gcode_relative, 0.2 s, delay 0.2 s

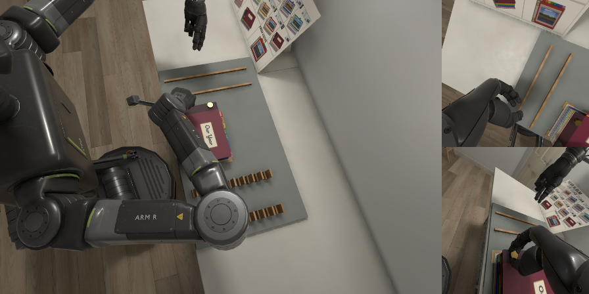R 379 24 880, 0 0 -100, 61 79 0, 9, tips 9 34 123, 24 55 125, 6 60 125, -10 43 56, -22 41 51. L 519 200 947, -44 -59 -67, -42 -53 74, 15, tips 15 -32 125, 24 -62 126, 6 -62 126, -10 -41 66, -21 -40 59. Base. Camera 292 -346 1592, 22 25 -94, 90 -42 9

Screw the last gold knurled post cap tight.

T1 G91 G1 X2.0 Y-1.3 Z1.0 A0.1 B0.0 C0.8 S0.0
T1 M100 (thumb) -11.0 -18.8 8.9
T1 M100 (index) 2.7 7.2 2.9
T1 M100 (middle) 0.6 11.4 5.9
T2 G91 G1 X0.0 Y0.0 Z0.0 A0.0 B0.0 C0.0 S14.5
